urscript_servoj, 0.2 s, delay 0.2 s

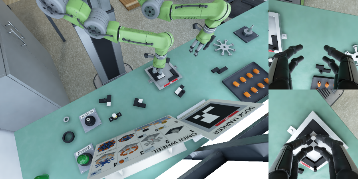R joints -53 20 22 41 150 100 66, 380 201 834, -1 1 -100, -72 70 2, 13, tips 18 -14 147, 18 15 147, -18 9 144, -18 -9 144. L joints 39 5 20 81 48 -132 -71, 409 462 900, 0 0 -100, -16 99 0, 57, tips 18 37 147, 18 -37 147, -18 -36 147, -18 37 147. Torso joints 829. Base. Camera 759 -132 1589, -40 17 -90, 48 88 -5
servoj([-0.9185, 0.3504, 0.3924, 0.7089, 2.6210, 1.7442, 1.1503]) # right
rq_move(229) # right
set_thumb([0.018, -0.014, 0.147]) # right
set_index([0.018, 0.015, 0.147]) # right
set_middle([-0.018, 0.009, 0.144]) # right
set_ring([-0.018, -0.009, 0.144]) # right
servoj([0.6751, 0.0789, 0.3442, 1.4068, 0.8407, -2.3050, -1.2433]) # left
rq_move(139) # left
set_thumb([0.018, 0.037, 0.147]) # left
set_index([0.018, -0.037, 0.147]) # left
set_middle([-0.018, -0.036, 0.147]) # left
set_ring([-0.018, 0.037, 0.147]) # left
set_torso([0.829])
set_base([0.000, 0.000, 0.0000])

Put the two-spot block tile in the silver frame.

servoj([-0.9250, 0.2940, 0.4919, 0.7625, 2.5472, 1.8770, 1.0968]) # right
rq_move(164) # right
set_thumb([0.018, -0.033, 0.147]) # right
set_index([0.018, 0.033, 0.147]) # right
set_middle([-0.018, 0.032, 0.146]) # right
set_ring([-0.018, -0.032, 0.146]) # right
rq_move(137) # left
set_thumb([0.018, 0.036, 0.147]) # left
set_index([0.018, -0.038, 0.147]) # left
set_base([0.000, 0.000, 0.0002])
